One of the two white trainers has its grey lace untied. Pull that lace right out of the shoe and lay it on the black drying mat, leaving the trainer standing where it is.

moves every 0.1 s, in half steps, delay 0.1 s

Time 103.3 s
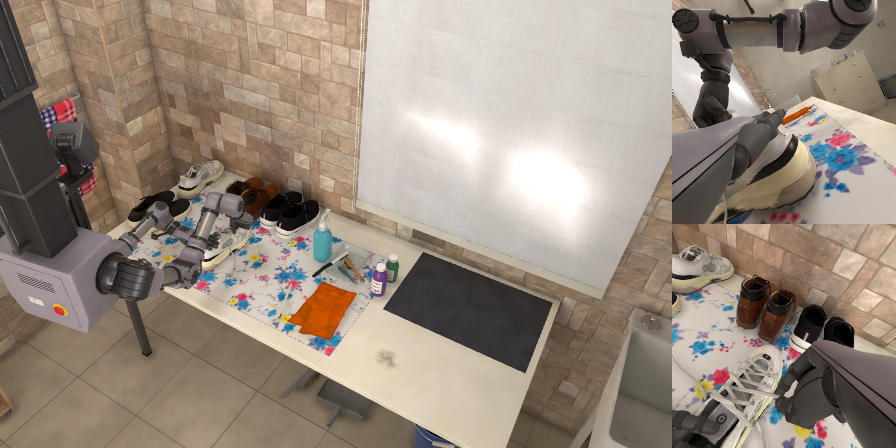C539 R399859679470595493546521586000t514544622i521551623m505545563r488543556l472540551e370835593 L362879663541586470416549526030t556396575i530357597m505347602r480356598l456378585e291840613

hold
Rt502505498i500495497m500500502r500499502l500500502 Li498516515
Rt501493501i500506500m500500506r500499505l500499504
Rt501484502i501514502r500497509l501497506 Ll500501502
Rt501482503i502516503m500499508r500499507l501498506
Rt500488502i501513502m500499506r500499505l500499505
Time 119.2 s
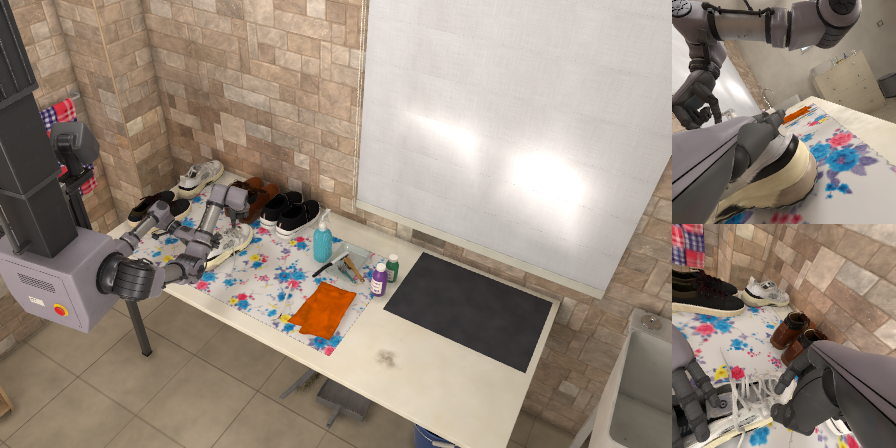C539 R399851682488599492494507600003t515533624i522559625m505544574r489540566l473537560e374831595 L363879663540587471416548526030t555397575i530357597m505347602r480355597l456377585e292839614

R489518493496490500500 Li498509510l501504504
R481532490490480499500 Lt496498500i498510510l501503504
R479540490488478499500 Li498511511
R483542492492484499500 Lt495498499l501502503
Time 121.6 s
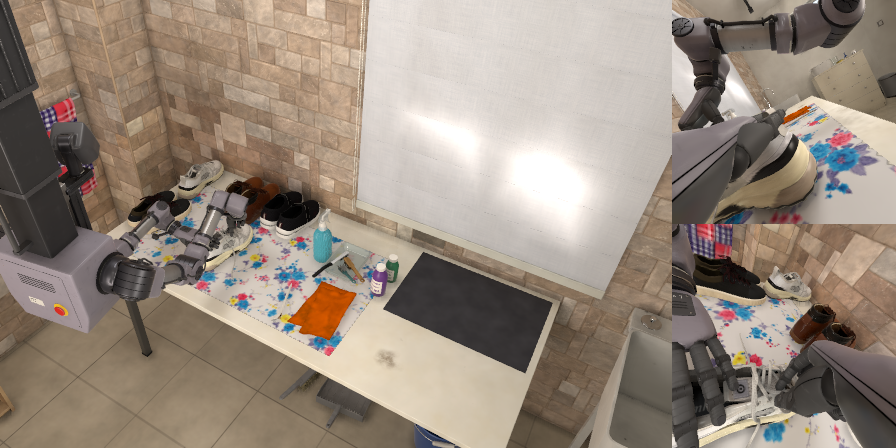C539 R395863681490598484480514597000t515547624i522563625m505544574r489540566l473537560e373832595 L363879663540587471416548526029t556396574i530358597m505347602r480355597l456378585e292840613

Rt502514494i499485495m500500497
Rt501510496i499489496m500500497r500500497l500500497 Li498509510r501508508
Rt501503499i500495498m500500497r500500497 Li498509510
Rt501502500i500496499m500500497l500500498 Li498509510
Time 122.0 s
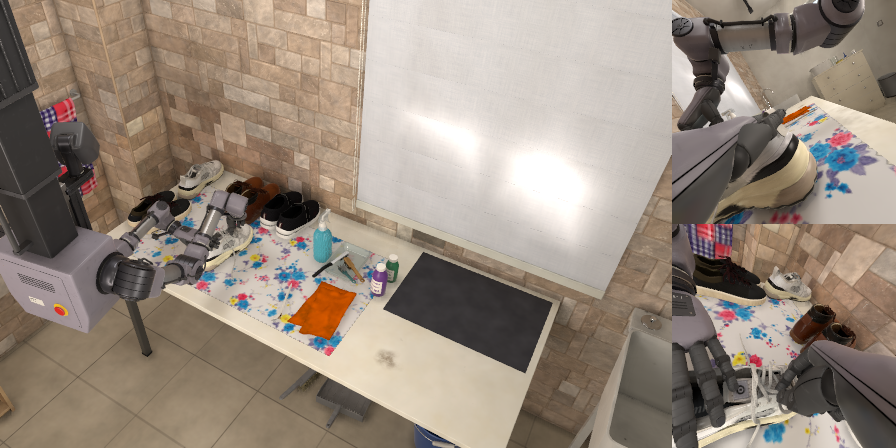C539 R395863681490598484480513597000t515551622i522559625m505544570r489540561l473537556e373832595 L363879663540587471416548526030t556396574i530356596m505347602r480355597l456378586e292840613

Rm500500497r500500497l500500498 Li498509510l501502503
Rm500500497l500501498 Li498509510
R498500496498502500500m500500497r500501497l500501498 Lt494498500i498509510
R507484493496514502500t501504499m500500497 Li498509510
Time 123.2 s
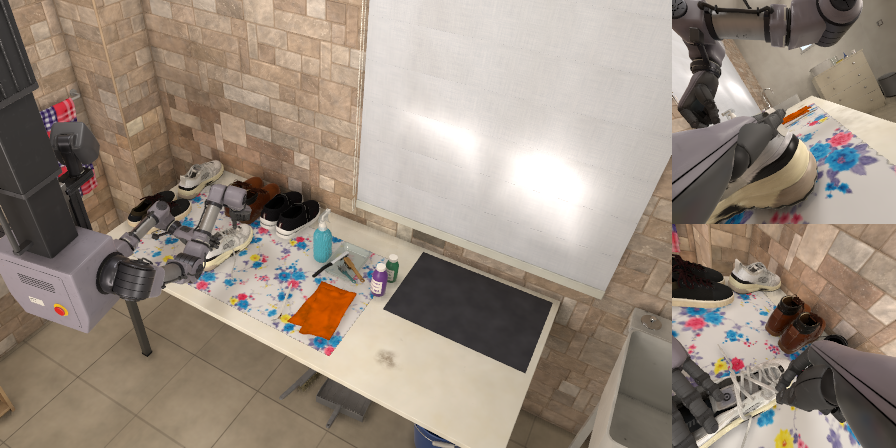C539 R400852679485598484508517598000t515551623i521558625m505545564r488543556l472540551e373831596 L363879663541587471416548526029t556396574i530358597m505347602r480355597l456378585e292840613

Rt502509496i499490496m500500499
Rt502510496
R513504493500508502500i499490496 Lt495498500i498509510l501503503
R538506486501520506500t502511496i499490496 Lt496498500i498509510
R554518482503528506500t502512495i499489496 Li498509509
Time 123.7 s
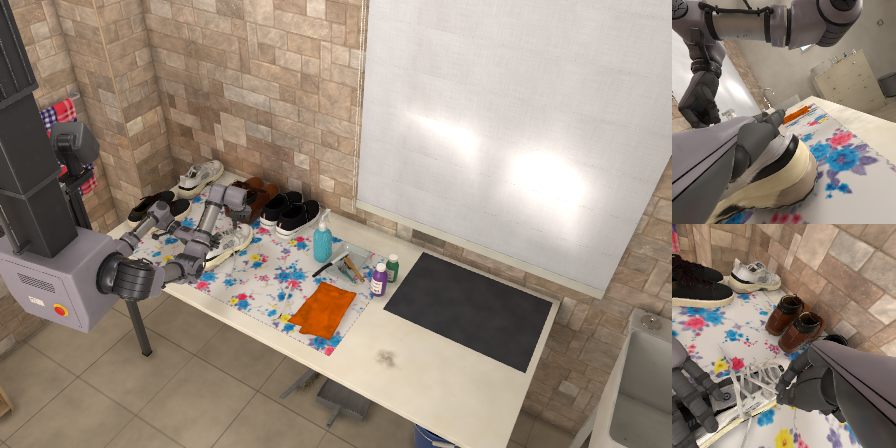C539 R401852679485598484509517598000t514551623i521558624m505545563r488543556l472540551e374831596 L363879663541587471416548526029t555396574i530357597m505347602r480355597l456378585e292840613

R555532480506530503500t503514494i499487495 Li498510510r501508509
R536532486506522499500i499486495 Li498510510l501502503
R513518491t503514494
Lr501508508
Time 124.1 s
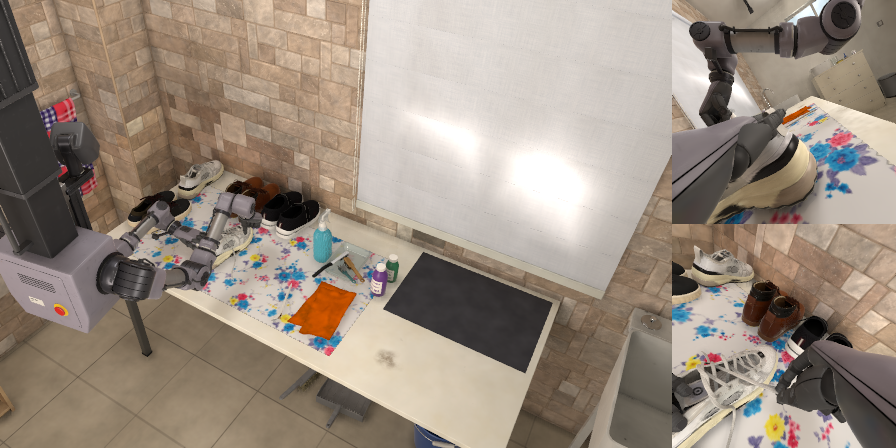C539 R411857676480598491527514595000t514551623i521557624m505545563r488543556l472540551e379836591 L363879663541587471416548526029t556396574i530357597m505347602r480355597l456378585e291840613

R498504496500500500500 Lr501507508
Ll501503503
R498508496504500500500t502510496i499489496m500499500r500500501l500500501 Li498508509
R496518496508500497500t502494500i500499498m500498503r500499505l500498504 Lt495499500i498508509r502511510
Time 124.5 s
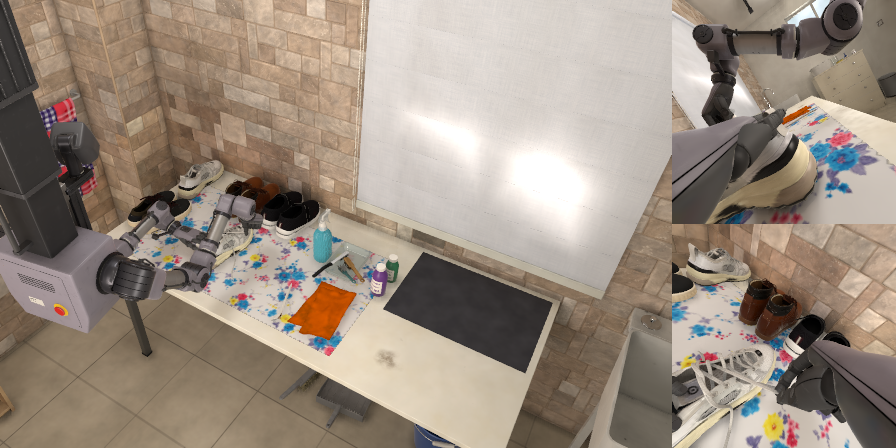C539 R411858676480598492528513595000t514551623i521557625m505545563r488543556l472540551e379837590 L363879663541587471416548526029t556396574i530357597m505347602r480355597l456378585e291840613

R497526494513500495500t501480501i501509500m500498508r500500507l500499505 Li498509510r502511511l501503503
R494528495512500497500t501475501i501512501m500499510r500498508l501498507 Lt494498500r502510510l501503503
R496520496510500499500t500477500i501512502r500498506 Li498509510r501508507l501503503
R498512496t500488500i500505501 Lt495498500i498509510r501507507l501503504
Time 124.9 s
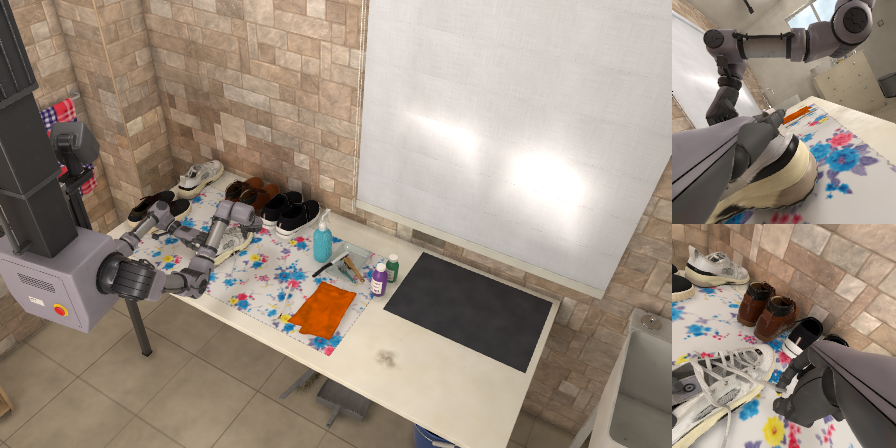C539 R411862676482598500528505596008t515531624i522566625m505543572r489541563l473538557e377841585 L363879663541586471416548526030t556396574i530356596m505347602r480355598l456379586e291840613

R502500500512500497500t500496500 Li498510511r501508507
R509490509525500497500 Lt496499500i498511511l501502503
R509474511526500499500 Li498511511l501501502
R507452511t500501500
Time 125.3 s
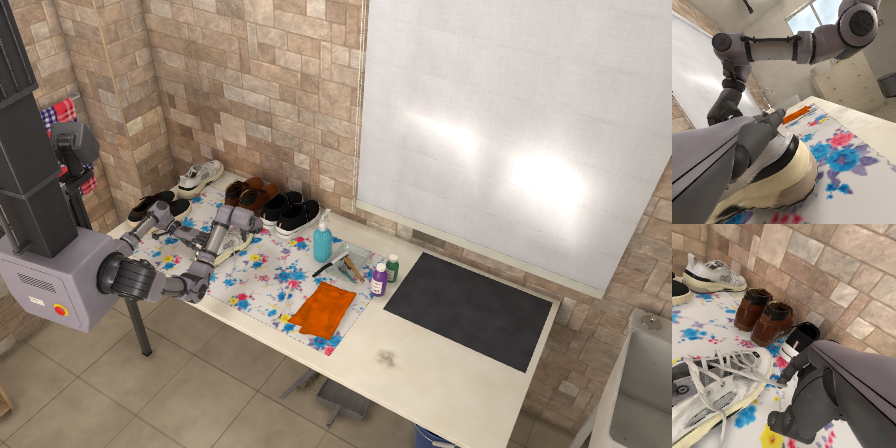C539 R413861678484598512528493596017t515524624i522568625m505543574r489540566l473538559e378844582 L363879663541587471416548526030t556396574i530357597m505347602r480356597l456379586e292840613

R487446511498504504500t500505500i500497500 Lt495499500i498509509r501507508
R463456508481508508500t500505500i500496500 Lt497499500i498509509
R443472506471512511500t500505500i500497500 Lt498499500i498508509
R431484505467516510500t500504500i500496500 Lt499500500i498508509
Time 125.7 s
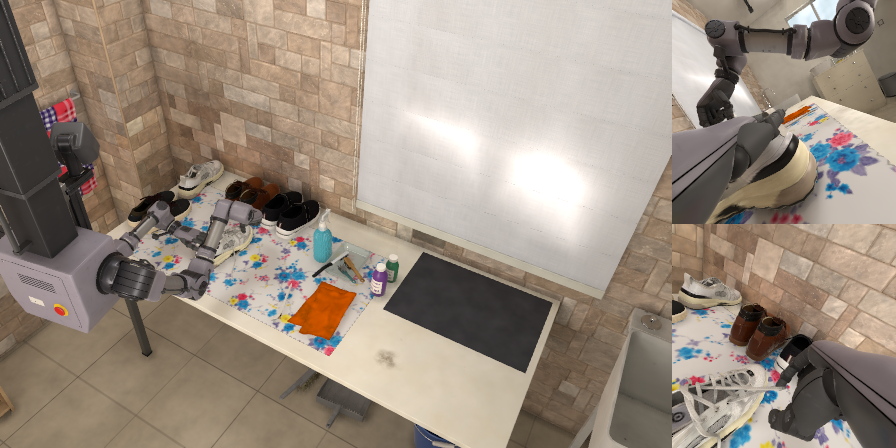C539 R408852680481598508532498595011t515528624i522565625m505543574r489540566l473538559e374838590 L363879663541587471416548526029t556396574i530358598m505347602r480355597l455377584e292840613

R446492500475512507500t500504500i500496500 Lt498499500i498508509l501504505
R472496497487506505500t500499500i500501500 Lt497499500i498509510r501508508
R492502495t501505499i500495499 Lt498499500i498509509l501505505
Rt500501500i500499500 Lt497499500i498509509l502506506
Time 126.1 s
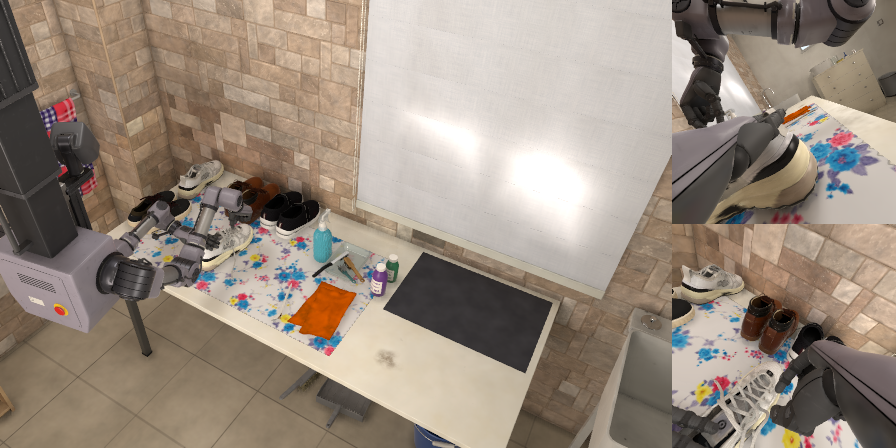C539 R400850680476597496538513592006t515532624i522561625m505543574r489540566l473538559e370834594 L363879663541587471416548526030t556396574i530356596m505347602r480355598l455377584e292840613

Rt500503499i500498499 Li498508509l501505504
Rt500508498i499493498m500500498r500500498l500500498 Lt495499500i498509509l501502502
Rt500500501i500500501m500500501r500500501l500500501 Lt497499500i498509509
R494506497498502500500t500501500i500499500m500500499r500500501l500500501 Li498509510
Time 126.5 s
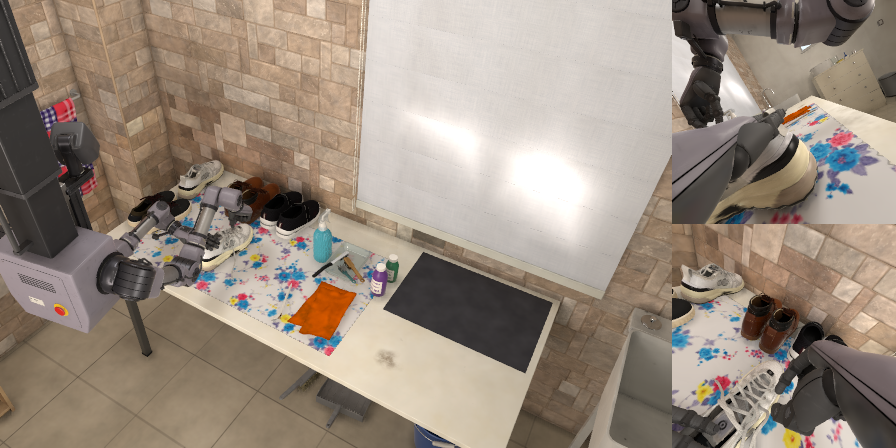C539 R400850680476597496538513591000t515537623i521556624m505544573r489540565l473538558e369834594 L363879663541587471416548526030t556396574i530357597m505347602r480355597l456379586e292840613

R482518498496512504500t499496501i500504501m500500501 Lt499500500i498509509
R470530501493522505500i500501501 Lt498500500i498509509
R468536502493528507500t500498501i500501501 Li498510510
R470536503493526505500 Lt500500501i498508509
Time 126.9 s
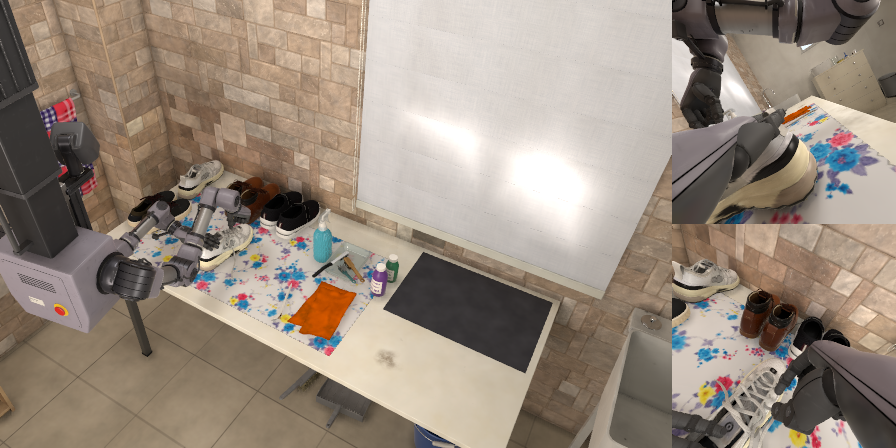C539 R397853681474596495545516588002t515534624i522559625m505543574r489540566l473538560e367834594 L363879663541587471416548526030t556397574i530357597m505347602r480355597l456379586e292840613

R480536500496516504500 Lt495498501i498509509l501502502
R484538498 Li498508509r501508509
R492536497 Lt497499500i498509509l501501502
R494532497 Lt495498500i498508509
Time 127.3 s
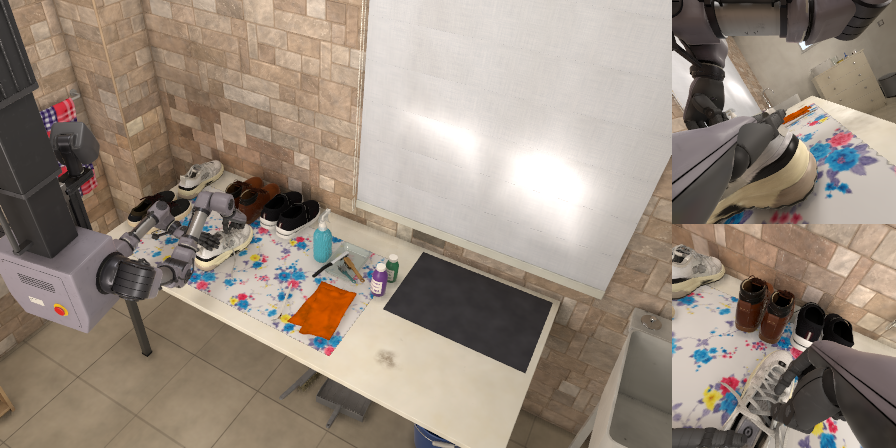C539 R393860682470595496555521581003t515533625i521559626m505543574r489540566l473538560e362835594 L363879663540587471416548526030t556397575i530357597m505347602r480355597l456379586e292840613

R496524496 Lt495498499i498509509
Rt499501500 Li498509509r501508508
Rt498505500i500496500 Li498509510
Rt498506500i500495500 Li498508509l501503504
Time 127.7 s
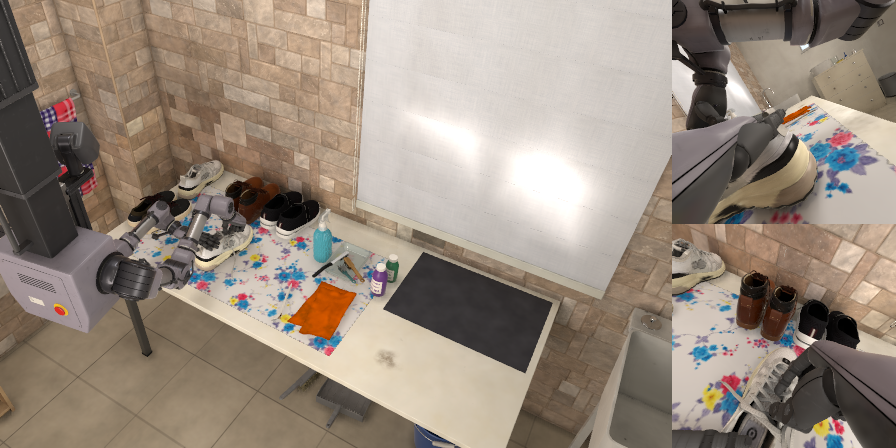C539 R392863682470595496555521581003t517534625i521559626m505543574r489540566l473538560e362836593 L363879663541587471416548526029t556396574i530357597m505347602r480355597l456377585e292840613

Ri500495500 Lt497499500i498508509r501509509
Rt498507499i500494500 Li498510510
Rt497507499i499494499 Li498510510
Rt497508499i499494498 Li498509510l501504504
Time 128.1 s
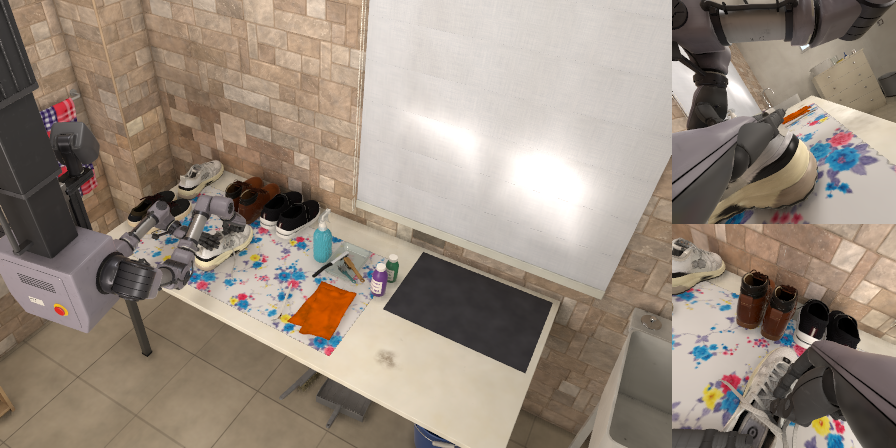C539 R392864682470595496555521581000t518538625i521554626m505543574r489540566l473538560e362836593 L363879663541587471416548526030t556396574i530356597m505347602r480355597l455377584e292840613

Rt498504499i500497499 Li498508509
Rt499511496i499492497m500500499r500500499l500500499 Li498509509
Rt500518493i499485494m500500497r500500497l500500497 Lt497500501i498509510
Rt500521492i499482492 Li498509510
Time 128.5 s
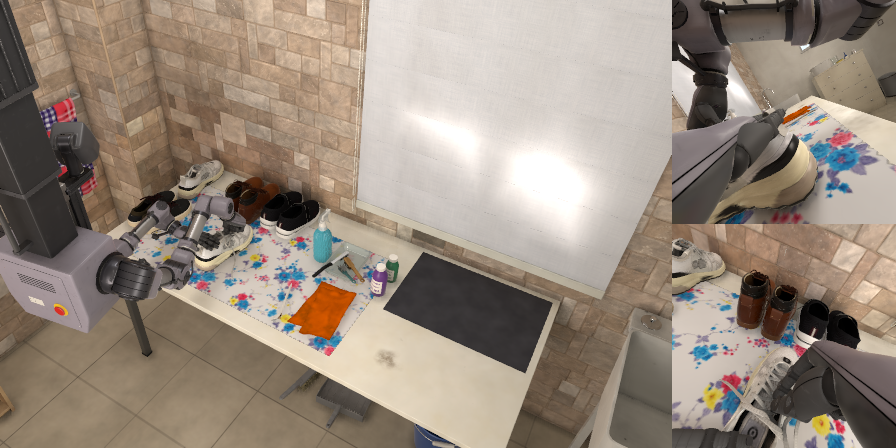C539 R392864682470595496555521581000t517539626i521550625m505543574r489540566l473538560e361836593 L363879663541587471416548526030t556396574i530356597m505347602r480355597l456379586e292840613

Rm500500497r500500497 Li498509509
Rm500500497r500500497l500500498 Lt499500500i498509509
Rm500500497l500500498 Li498509509
Rt501521492m500500497r500500497l500500498 Lt500499500i498509509
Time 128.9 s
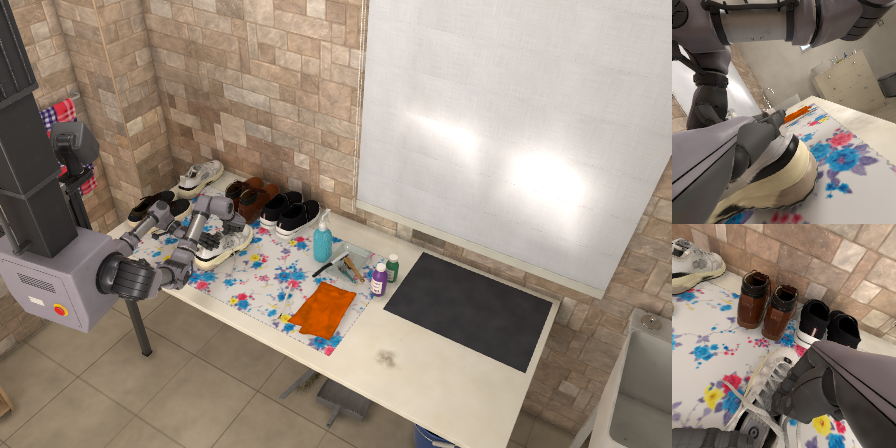C539 R391864682470595496555521581000t516540625i520548625m505544570r489540562l473538557e361836593 L363879663540587471416548526030t556397575i530357597m505347602r480355597l456379586e292839613

Rm500500497r500500497l500500498 Lt495497500i498509509
R509494493500498498500m500500497l500501498 Lt498499499i498509509
R517480490500494498500m500500497r500501497l500501498 Lt495498499i498509509
R524466486502490498500m500500497l500501498 Li498509509l501502503
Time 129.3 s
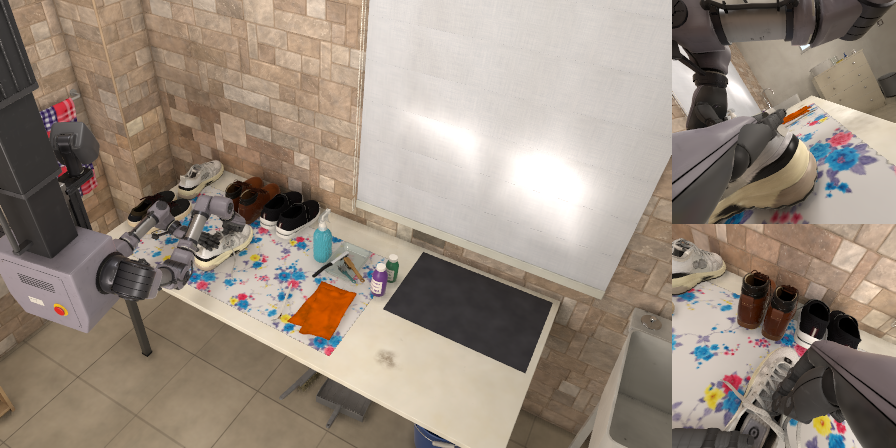C539 R391863682470595496555521581000t516540625i520548625m505544566r489540559l473538554e361836593 L363879663541587471416548526029t556396575i530358598m505347602r480355597l456378586e292840613

R528460485502490496500i499483492m500501498l500501498 Lt495498500i498509509
R524464484502490498500r500501499 Li498508509l501502503
R515466488502490500500m500501499r500502499l500501499 Li498508509r502509509
R511474491502492500500l500501499 Lt495499500i498508509l501502503
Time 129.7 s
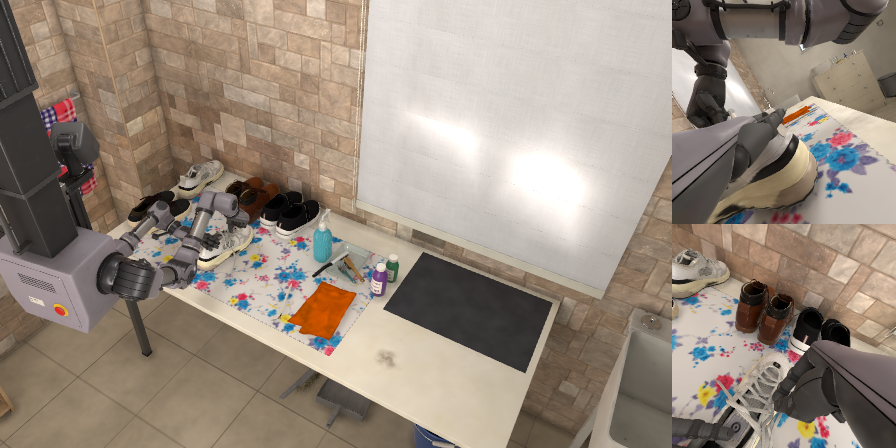C539 R397855680472596496549518585000t513542625i521548625m505544563r488542556l472539551e367835593 L363879663541587471416548526029t556396574i530357597m505347602r480355597l456377585e291840613

R505488492 Li498508509r502509509l501503503
R498500496t502507498i499496498m500499503r500499503l500499502 Lt495499501i498508509
Rt502505499i500497499m500499505r500498504l500499503 Lt497500501i498508509l501504504
Rt502504499i500499500m500499506r500498505l500498504 Lt498500501i498508509
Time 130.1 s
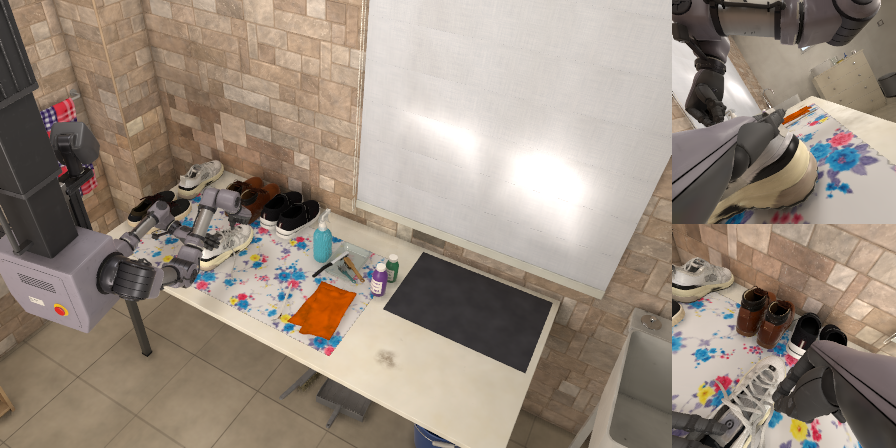C539 R398852680472596496547517587000t513542625i521549625m505545563r488543556l472540551e368835594 L363879663541587471416548526030t556396574i530356596m505347602r480356598l456378585e291840613

Rt501505498i500497499l500499503 Li498508508
Rt501504498i500498499m500500503r500500503l500499503 Lt499499500i498508508
R496502496t501503499i500499500m500500503r500500503 Li498508509
Rm500500503l500500502 Lt498499499i498508508
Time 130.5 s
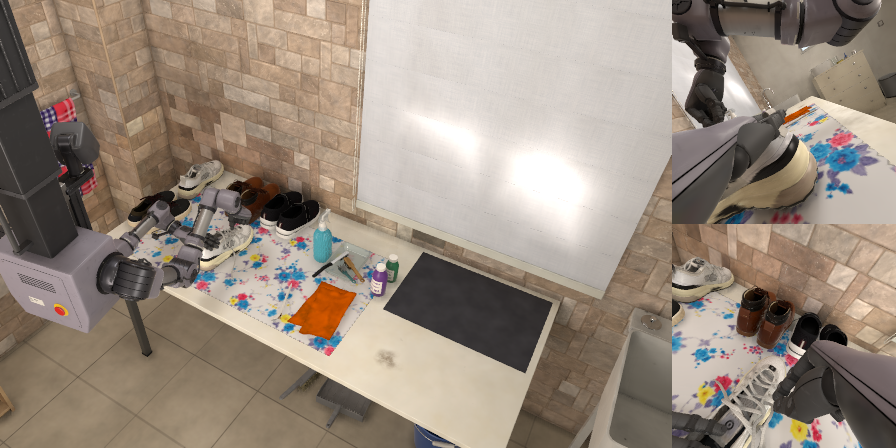C539 R398852680472596496547517587000t514540625i521549625m505544569r489541561l473538555e368835594 L363879663541587471416548526030t556397575i530357597m505347602r480355597l456379586e292839614

Rt501503499i500501500m500500503r500499502l500500502 Lt495498499i498509509
Rt501504499i500499500 Li498509509
Lt497499500i498508508
Li498508509r502509510l501502503
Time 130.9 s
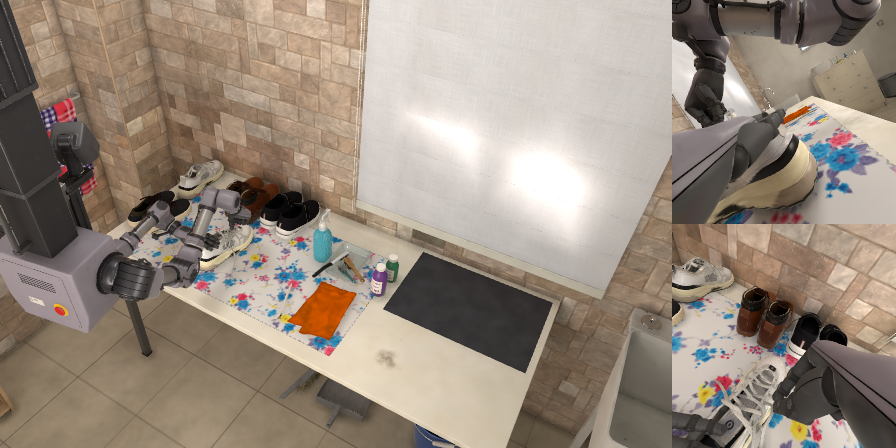C539 R398852680472596496547517587000t514539625i521549625m505543573r489540564l473538558e368835594 L363879663541587471416548526029t556396574i530358598m505347602r480355597l456378586e291840613

Rt501506498i500496499m500500499 Li498508509r502509510
Rt501506498m500500498r500501498l500500499 Li498508509r502509510l501502503
Rm500500497l500500498 Li498508509r502508509l501502503
Rt501503499i500499500m500500498 Li498508509l501502502
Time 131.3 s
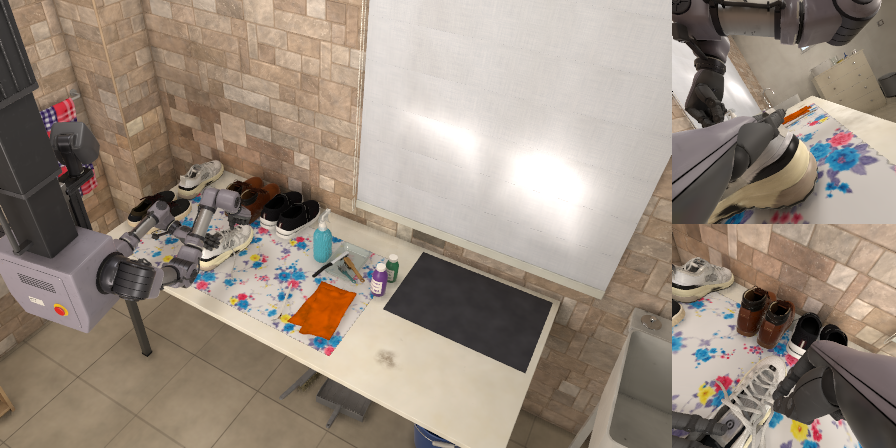C539 R398852680472596496547517587000t514541625i521550625m505544572r489540564l473538558e368835594 L363879663541587471416548526030t556396574i530357597m505347602r480355598l456378585e291840613

Rm500500501r500500501l500500499 Li498508509r502508509l501503503
Rt501504499l500500501 Li498509509r502509509l501504504
Rt501506498i500496498m500500501r500499500l500500501 Li498510510r502509509l501502503
Rm500500498r500500498l500500499 Li498509509r502508508
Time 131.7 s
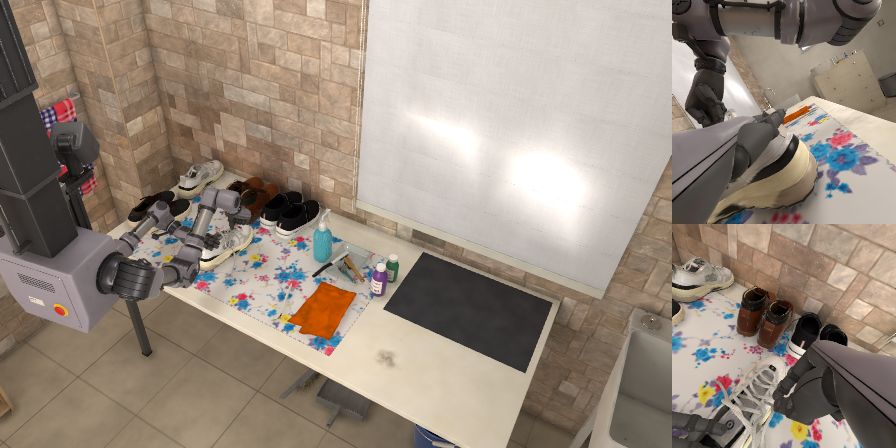C539 R398852680472596496547517587000t514541624i521551626m505544572r489541563l473538556e368835594 L363879663541587471416548526030t556396574i530356596m505347602r480355598l456378586e291840613

Rm500500497 Li498508508
Rr500501498 Li498507508r502508507l501502502
Rt501503499i500497499 Li498508508r502509508
Rt501498499i500502500m500500502r500500502l500500501 Li498507508r502509508
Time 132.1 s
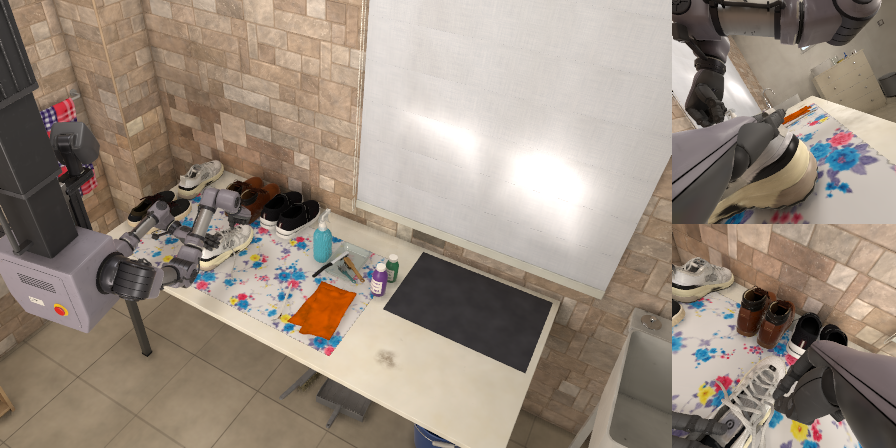C539 R398852680472596496547517587000t514542624i521551625m505544569r489541561l473538556e368835594 L363879663541587471416548526030t556396574i530357597m505347602r480355597l456377584e292840613

Rt501492500i501507501m500500504r500499504l500500503 Li498508508r502510509l501503503
Rt501491500i501509500m500500505r500499505l500500504 Li498507508r502509509
Li498508509r502508508l501503503
Rt500497500i500503500 Li498508508l501503504
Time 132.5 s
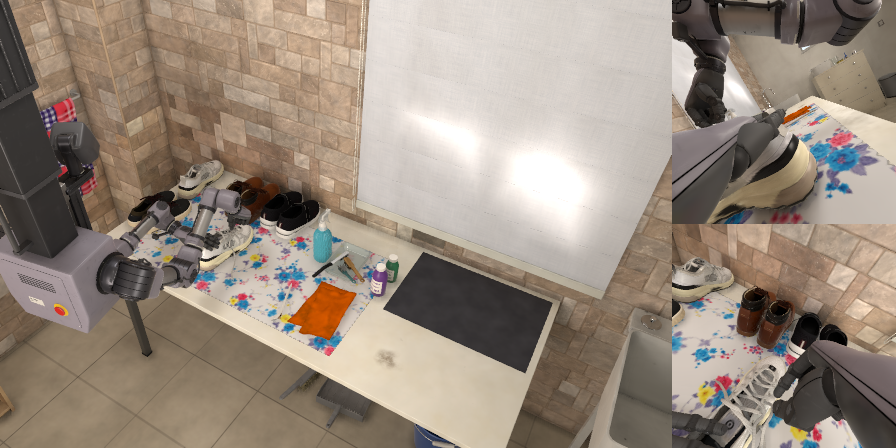C539 R398852680472596496547517587000t515536624i521557626m505543573r489540565l473538558e368835594 L363879663540587471416548526030t556396574i530357597m505347602r480355597l456378585e292840613

R488510499498506500500 Li498509509l501503504
R474524503496518502500 Li498509509l501503504
R465534506496526504500 Li498508508l501503503
R469538505496522504500t500501501i500499500 Li498508508r502508509
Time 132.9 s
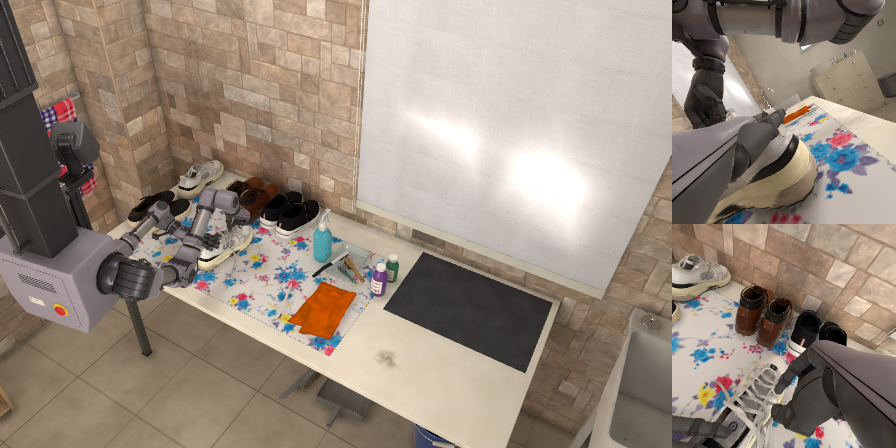C539 R396854680472596496551518584004t515533624i522560626m505543574r489540566l473538560e365835594 L363879663541587471416548526029t556397574i530358598m505347602r480355597l456378585e292840613

R482538502498514502500 Li498508508l501502503
R488540501 Li498508509r502508509l501502503
R494534497 Li498508509r502510511
R496528496 Li498508509r502510510
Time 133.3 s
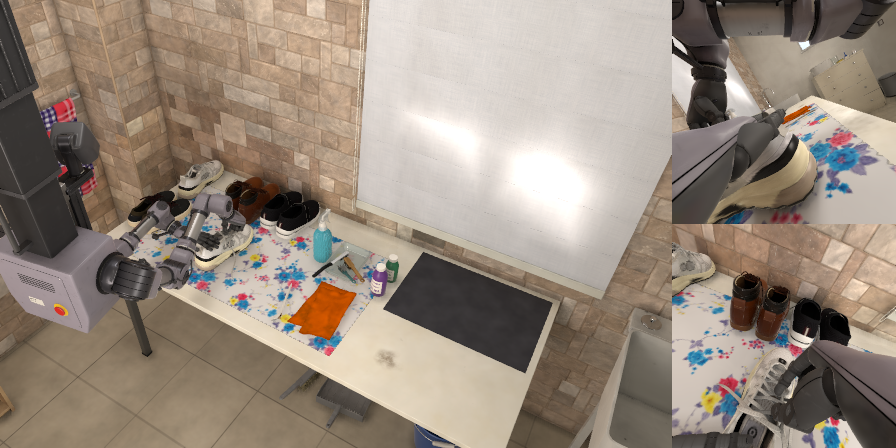C539 R392862682470595498560521577002t515534625i521559626m505543574r489540566l473538560e360837593 L363879663540587471416548526029t556397574i530357597m505347602r480355597l456377585e292840613

R497522494t499504500i499496500 Li498507508r502510510
R499512494t499506500i499494500 Li498507508
Ri500494500 Li498508508r502509510
Rt499507499i500493499 Li498508508r502509510
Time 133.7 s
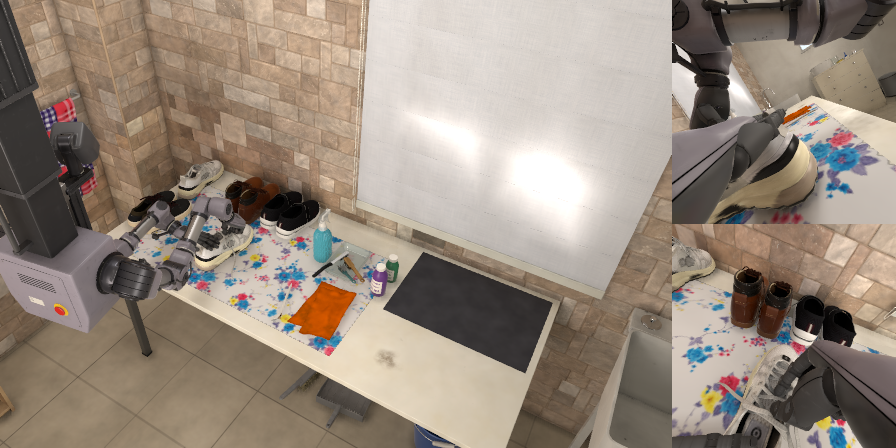C539 R391865682470595498560521577000t516536625i521556626m505543574r489540566l473538560e360837592 L363879663541587471416548526030t556397574i530356596m505347602r480355597l456378585e292840613

Rt499508499i500493498 Li498508508r502509510
Rt499504499 Li498507508r502508509
Rt499507498 Li498507508r502509509
Rt500514495i499490496m500500498r500500498l500500498 Li498507508r502509509
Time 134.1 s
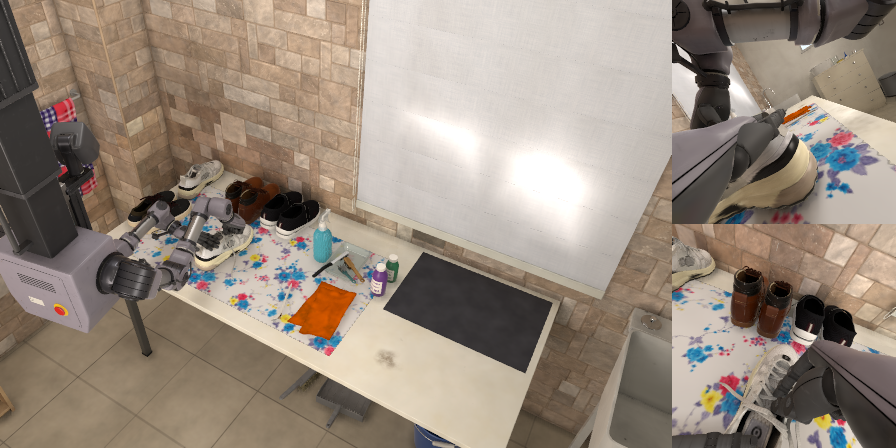C539 R391865682470595498560521577000t516537626i521551626m505543574r489540566l473538560e360837592 L363879663541587471416548526030t556397574i530357597m505347602r480355597l456378585e292840613

Rt501520493i499484493m500500497r500500497 Li498508508r502509509
Rt501522492i499482492m500500497l500500497 Li498508509r502508508
Rm500500497r500500497 Li498508508r502509509
Rm500500497r500500497l500500498 Li498507508r502509509
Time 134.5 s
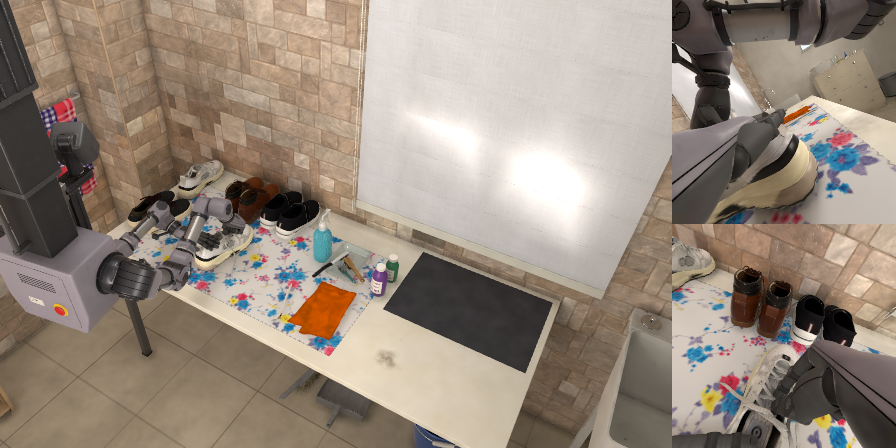C539 R391865682470595498560521577000t516538625i521550625m505544572r489540564l473538557e360837592 L363879663541587471416548526030t556397574i530357597m505347602r480355597l456378585e292840613

Rm500500497l500500498 Li498508509r502510509
Rm500500497r500500497l500500498 Li498507508r502510509
Rm500500497l500500498 Li498508509r502510509
R505494492500496498500m500500497r500501497l500501498 Li498508509r502510510
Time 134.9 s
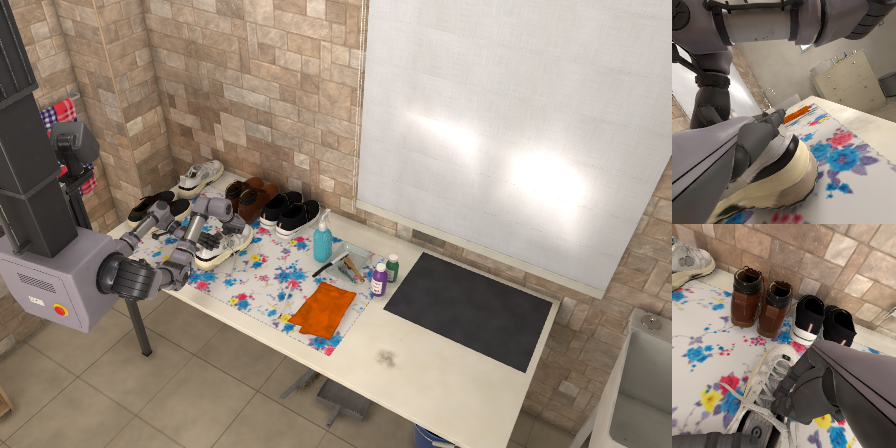C539 R391865682470595498560521577000t516538625i521550625m505544567r489540560l473538555e360837592 L363879663541587471416548526030t556397574i530356596m505347602r480356597l456378585e292840613

R513474489502488498500m500500497r500501497l500501498 Li498508509r502511510
R521458488502482498500m500500497l500501498 Li498508509r502511511
R528446487504480496500m500501498r500501498l500501498 Li498509509r502511511
R523456488502484496500 Li498509509r502511511
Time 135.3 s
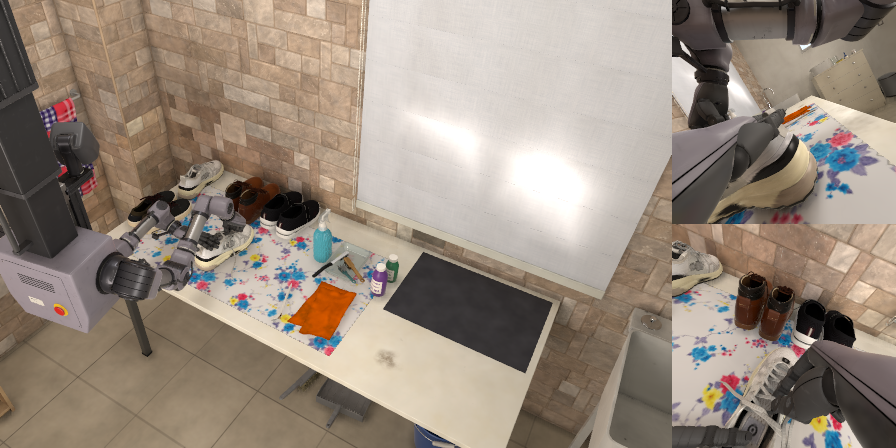C539 R393861681471596497555519581000t517539625i521550625m505544564r488541557l473539552e362837592 L363879663540587471416548526030t556397574i530356596m505347602r480356597l456378585e292839613

R509480491m500501499r500502499l500501499 Li498508509r502511511l501503503
R500494496t502516494i499486494 Li498507508r502510511
R498500496t501511496i499491496 Li498507508r502510511l501503503
Rt501509497i499492497 Li498508508r502510510
